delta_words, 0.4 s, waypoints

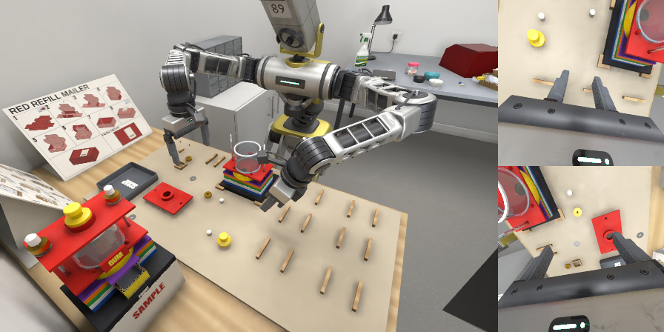R -180 386 567, 0 100 0, -61 0 -79, 106. L 41 465 434, -40 88 24, 52 0 86, 42. Base. Camera 1398, -2 62 78, 100 3 0

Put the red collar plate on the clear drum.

R left 104 down 112 near 25 ccw 6 L right 0 B500500500
